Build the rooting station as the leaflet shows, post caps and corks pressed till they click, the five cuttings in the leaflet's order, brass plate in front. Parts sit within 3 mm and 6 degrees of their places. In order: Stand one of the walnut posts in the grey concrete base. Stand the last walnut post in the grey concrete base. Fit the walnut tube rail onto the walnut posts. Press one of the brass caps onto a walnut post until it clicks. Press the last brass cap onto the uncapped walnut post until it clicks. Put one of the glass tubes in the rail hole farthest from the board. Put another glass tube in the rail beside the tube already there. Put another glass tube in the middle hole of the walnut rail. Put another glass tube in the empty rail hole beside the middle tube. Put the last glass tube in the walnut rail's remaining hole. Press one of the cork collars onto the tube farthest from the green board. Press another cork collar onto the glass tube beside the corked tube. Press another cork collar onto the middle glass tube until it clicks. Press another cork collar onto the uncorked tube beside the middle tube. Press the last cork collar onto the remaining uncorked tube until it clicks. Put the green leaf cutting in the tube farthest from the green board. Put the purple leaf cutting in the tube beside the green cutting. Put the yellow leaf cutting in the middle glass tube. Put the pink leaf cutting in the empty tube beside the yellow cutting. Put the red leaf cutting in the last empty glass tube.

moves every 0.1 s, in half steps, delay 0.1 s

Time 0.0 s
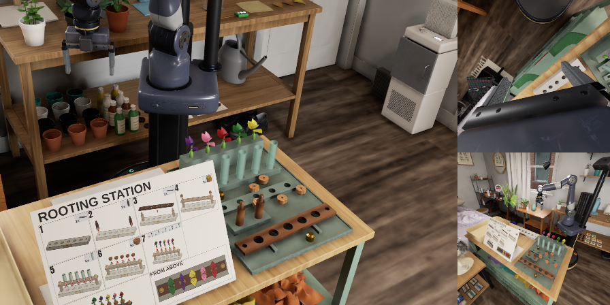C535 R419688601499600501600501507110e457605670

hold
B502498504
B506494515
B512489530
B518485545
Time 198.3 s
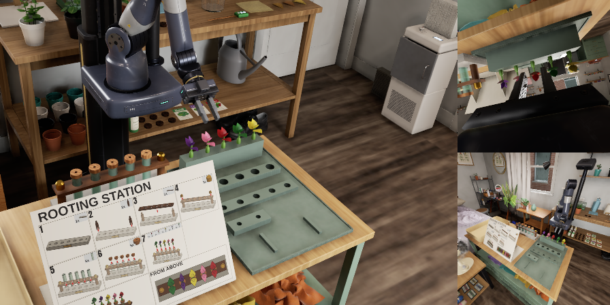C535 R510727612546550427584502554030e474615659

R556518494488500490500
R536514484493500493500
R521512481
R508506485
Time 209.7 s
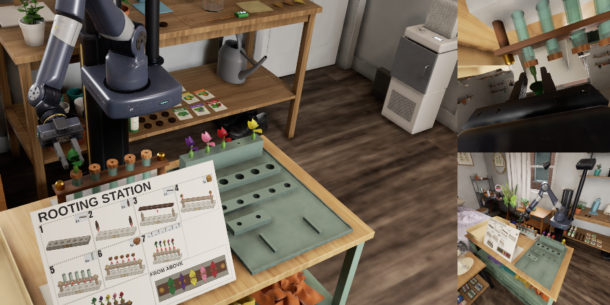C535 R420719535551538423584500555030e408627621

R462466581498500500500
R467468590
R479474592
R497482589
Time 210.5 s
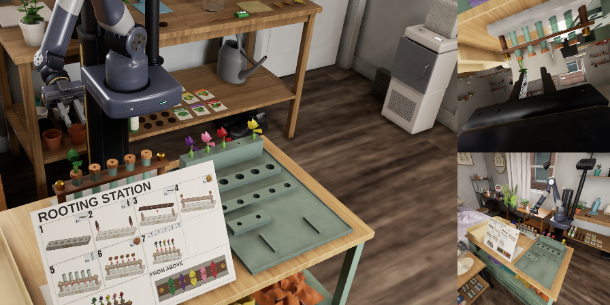C535 R417711571550538422584500554030e407613643

R582524564500500500500
R590524557
R594524547
R597524540
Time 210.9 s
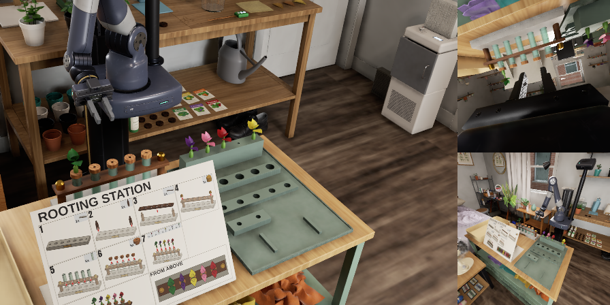C535 R435716585550537422584500554030e412612644

R592522531
R588520523
R587518515
R585516512
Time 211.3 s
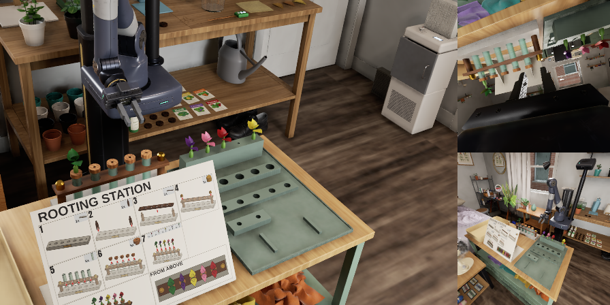C535 R455721591550538422584500554030e423615634

R586518507
R588520505
R589522497
R583522490
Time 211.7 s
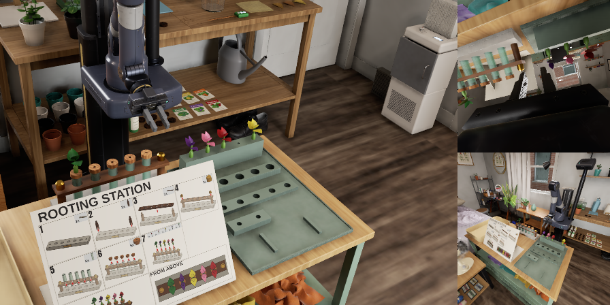C535 R473725592550538422584500554030e444619627

R568522482
R551520476
R531516475
R517510479
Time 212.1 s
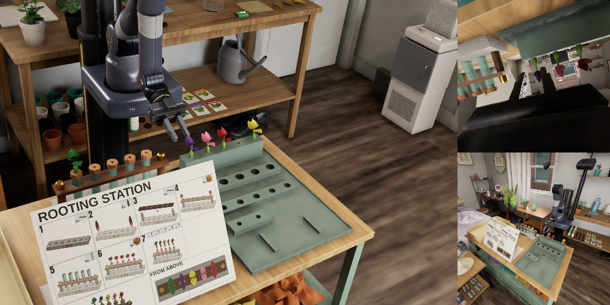C535 R487730587550537422584500554030e460624627

R506504489
hold
hold
hold
hold
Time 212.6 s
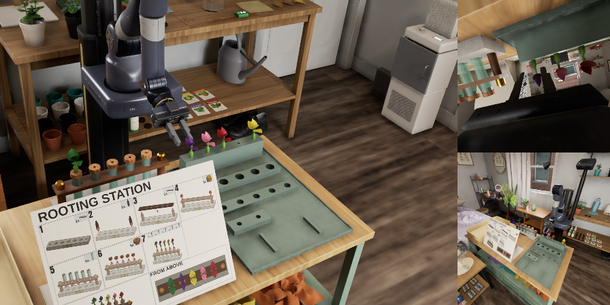C535 R489731585550537422584500554030e462625626

R498500500
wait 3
R507506491500500498500
R515512482
R520516475
R520514471
